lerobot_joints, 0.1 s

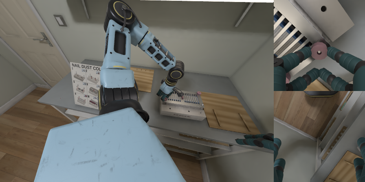R joints 108 22 -87 99 108 -97 -12, 410 -21 275, 0 0 -100, 0 100 0, 112, tips 19 -66 131, 19 66 131, -19 66 131, -19 -66 131. L joints -15 121 -7 126 100 -58 56, 352 374 103, -3 8 -100, -94 -34 0, 19, tips 19 17 130, 19 -18 131, -19 -6 127, -19 6 127. Torso joints 701. Base. Head 72 49. Camera 76 76 578, 20 63 -75, 95 -30 0
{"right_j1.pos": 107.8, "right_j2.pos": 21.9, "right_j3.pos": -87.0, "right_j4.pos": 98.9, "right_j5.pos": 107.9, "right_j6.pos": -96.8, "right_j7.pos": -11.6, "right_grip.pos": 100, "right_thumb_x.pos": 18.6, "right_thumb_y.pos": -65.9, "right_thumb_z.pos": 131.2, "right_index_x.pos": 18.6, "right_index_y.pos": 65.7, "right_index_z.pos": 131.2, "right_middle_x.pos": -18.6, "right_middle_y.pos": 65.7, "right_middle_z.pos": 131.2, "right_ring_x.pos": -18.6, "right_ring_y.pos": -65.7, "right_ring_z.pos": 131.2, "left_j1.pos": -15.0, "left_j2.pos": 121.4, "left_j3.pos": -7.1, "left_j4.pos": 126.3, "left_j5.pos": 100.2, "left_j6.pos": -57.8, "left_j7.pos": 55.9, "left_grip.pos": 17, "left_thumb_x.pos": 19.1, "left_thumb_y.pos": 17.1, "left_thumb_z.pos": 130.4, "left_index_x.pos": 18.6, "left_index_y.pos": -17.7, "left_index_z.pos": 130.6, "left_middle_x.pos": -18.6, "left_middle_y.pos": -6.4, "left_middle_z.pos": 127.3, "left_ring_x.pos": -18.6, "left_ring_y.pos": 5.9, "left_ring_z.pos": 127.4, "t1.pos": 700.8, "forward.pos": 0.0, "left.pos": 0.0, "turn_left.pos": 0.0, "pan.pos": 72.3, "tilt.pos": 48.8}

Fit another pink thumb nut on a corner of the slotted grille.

{"right_j1.pos": 107.8, "right_j2.pos": 21.9, "right_j3.pos": -86.9, "right_j4.pos": 98.8, "right_j5.pos": 108.0, "right_j6.pos": -96.8, "right_j7.pos": -11.6, "right_grip.pos": 100, "right_thumb_x.pos": 18.6, "right_thumb_y.pos": -65.8, "right_thumb_z.pos": 131.2, "right_index_x.pos": 18.6, "right_index_y.pos": 65.7, "right_index_z.pos": 131.2, "right_middle_x.pos": -18.6, "right_middle_y.pos": 65.7, "right_middle_z.pos": 131.2, "right_ring_x.pos": -18.6, "right_ring_y.pos": -65.7, "right_ring_z.pos": 131.2, "left_j1.pos": -14.2, "left_j2.pos": 118.7, "left_j3.pos": -6.8, "left_j4.pos": 126.7, "left_j5.pos": 95.7, "left_j6.pos": -57.9, "left_j7.pos": 22.7, "left_grip.pos": 4, "left_thumb_x.pos": 19.0, "left_thumb_y.pos": 7.5, "left_thumb_z.pos": 127.3, "left_index_x.pos": 18.6, "left_index_y.pos": -2.0, "left_index_z.pos": 124.5, "left_middle_x.pos": -18.6, "left_middle_y.pos": -0.3, "left_middle_z.pos": 124.6, "left_ring_x.pos": -18.6, "left_ring_y.pos": -0.1, "left_ring_z.pos": 124.7, "t1.pos": 700.1, "forward.pos": 0.1, "left.pos": 0.0, "turn_left.pos": 0.0, "pan.pos": 72.3, "tilt.pos": 48.8}
